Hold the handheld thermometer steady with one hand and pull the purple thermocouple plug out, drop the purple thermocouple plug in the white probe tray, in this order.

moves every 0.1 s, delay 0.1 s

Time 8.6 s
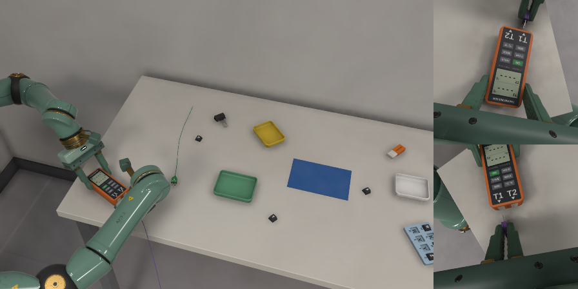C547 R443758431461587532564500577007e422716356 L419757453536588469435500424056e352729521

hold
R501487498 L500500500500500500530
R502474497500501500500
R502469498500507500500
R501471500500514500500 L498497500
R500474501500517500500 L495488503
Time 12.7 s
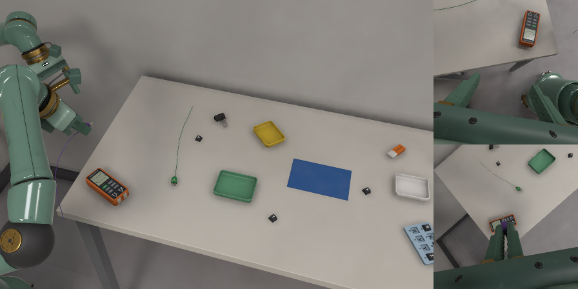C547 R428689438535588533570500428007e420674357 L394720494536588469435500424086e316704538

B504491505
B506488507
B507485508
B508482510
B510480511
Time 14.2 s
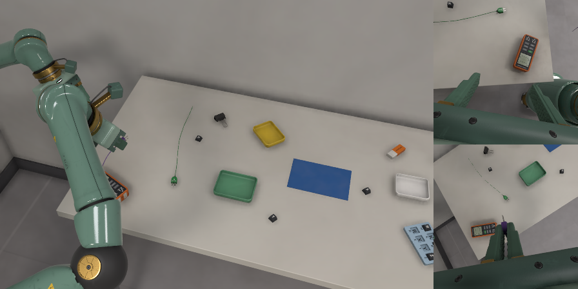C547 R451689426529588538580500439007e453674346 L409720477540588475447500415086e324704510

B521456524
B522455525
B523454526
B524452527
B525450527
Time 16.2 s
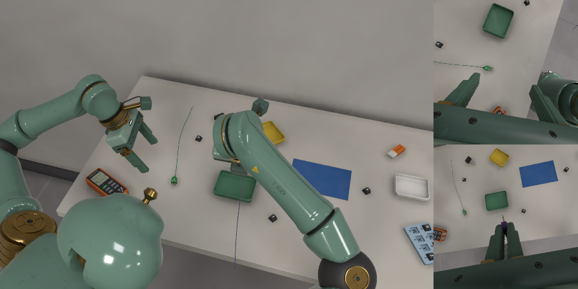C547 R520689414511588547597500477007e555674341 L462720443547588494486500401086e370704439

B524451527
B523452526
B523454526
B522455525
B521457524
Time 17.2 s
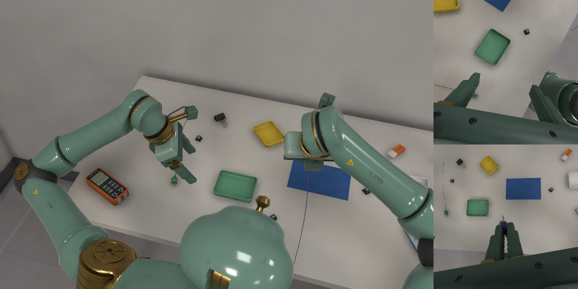C547 R552689417502588548600500495007e599674352 L489720435547588502505500400086e400704415

B515469518
B514471516
B513473514
B512475513
B511478512
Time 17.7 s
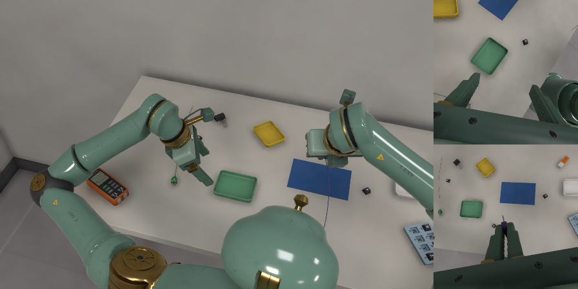C547 R562689419500588548600500501007e613674357 L498720434547588505511500401086e411704408

B509481511
B508483509
B507486508
B506489506
B504491505
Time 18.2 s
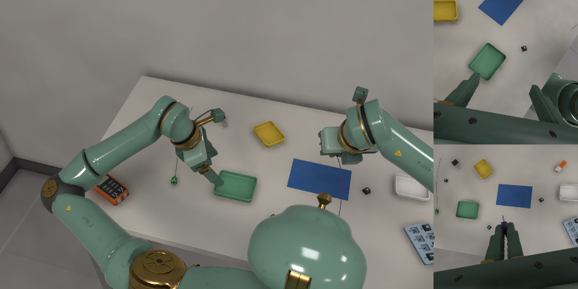C547 R568689421498588548600500505007e622674361 L503720433547588507514500401086e417704404

B502494504
hold
hold
hold
hold
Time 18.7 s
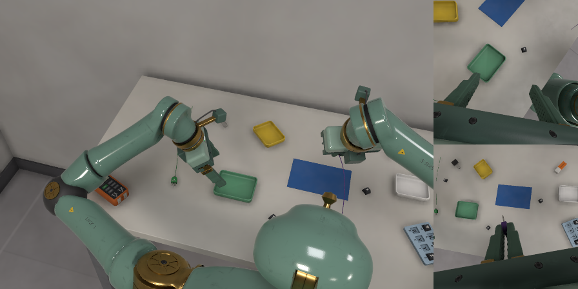C547 R568689422498588548600500505007e624674363 L504720433547588507515500401086e419704403

hold
hold
R513502503500505500500
R529506506501510500500
R542510509501514500500
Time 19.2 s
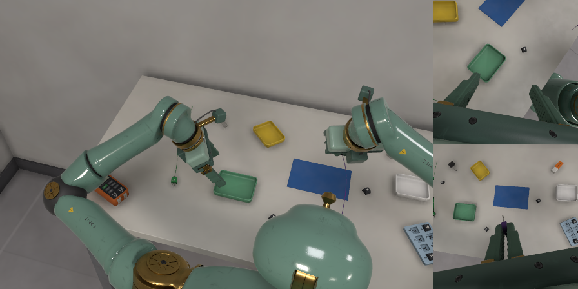C547 R572689423500588548600500501007e625675362 L504720433547588507515500401086e419704403

R549513511501517499500e521503486
R551516512501518499500e520503486
R550519512502519499500e518501486
R548523513502519499500
R547526514502519499500e512507492
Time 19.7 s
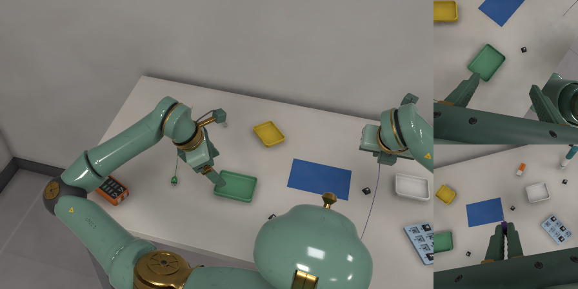C547 R598699429516586548595499469007e635677355 L504720433547588507515500401086e419704403

R544530514502519499500e509509495
R540533514502518499500e506508497
R537537514502518499500e503511501
R533539514502517500500e500513505
R529542515501511500500e501517504
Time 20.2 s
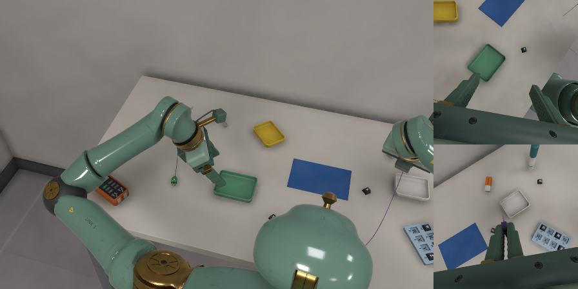C547 R621717436533585541579500439007e640682353 L504720433547588507515500401086e419704403

R525543515e501522505
R521545515501501500500
R519545515e499523505
R514538512
R509527509
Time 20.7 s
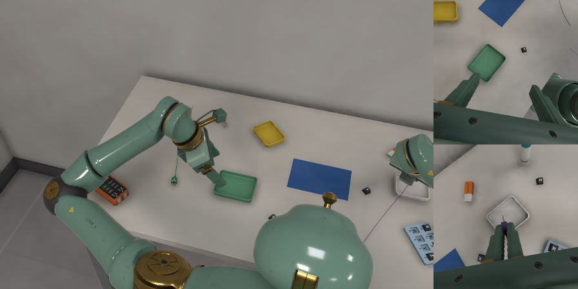C547 R634740444536585539574500433007e640693355 L504720433547588507515500401086e419704403

R504513504
R501504501500500500500
hold
hold
R503504503
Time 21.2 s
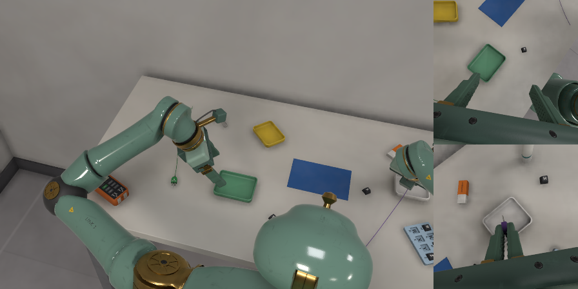C547 R636746446536585539574500433007e639697356 L504720433547588507515500401086e419704403

R506511507
R508518509
R508522509
R505519505
R501513501500499499517
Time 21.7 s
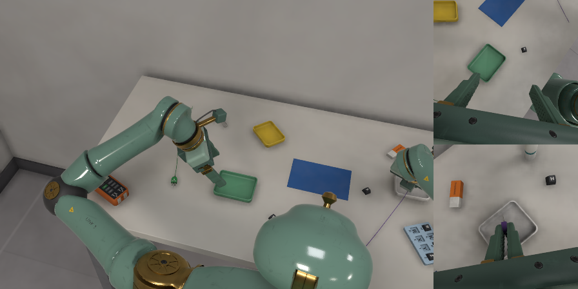C547 R639754450535585539574500433007e637702358 L504720433547588507515500401086e419704403

R500506499
R500502499500500500500
hold
hold
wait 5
R499486498
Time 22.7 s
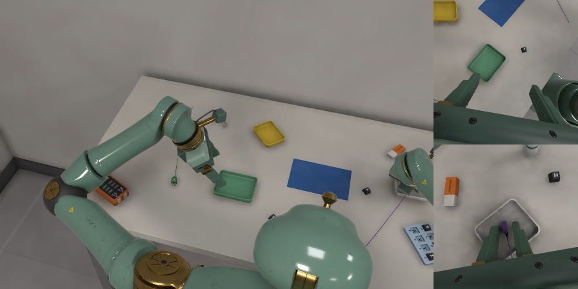C547 R639757450536585539574500433024e637704358 L504720433547588507515500401086e419704403

R497473495501500500516
R492461490
R488456485
R484455481
R483458479499500500500
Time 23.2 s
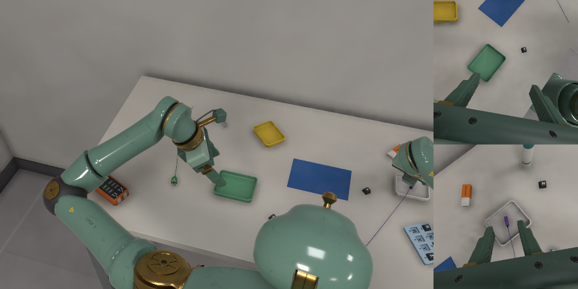C547 R635740445536584540575500433040e640695356 L504720433547588507515500401086e419704403

R485466482
R489476487
R494487493
hold
hold
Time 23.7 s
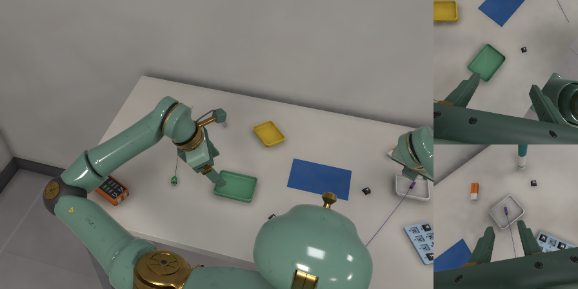C547 R629727439535585540575500433040e642685352 L504720433547588507515500401086e419704403

hold
hold
hold
hold
hold
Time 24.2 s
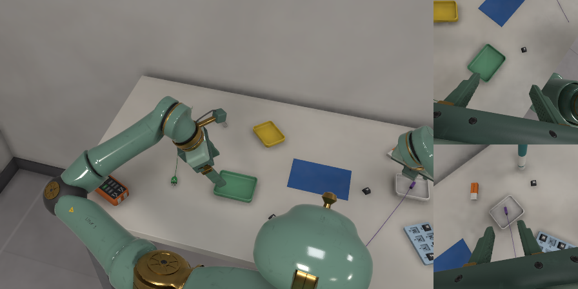C547 R629727439535585540575500433040e641685352 L504720433547588507515500401086e419704403

hold
hold
hold
hold
hold
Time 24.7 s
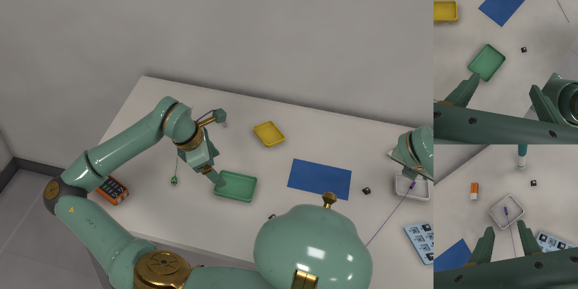C547 R629727439535585540575500433040e641685352 L504720433547588507515500401086e419704403

done
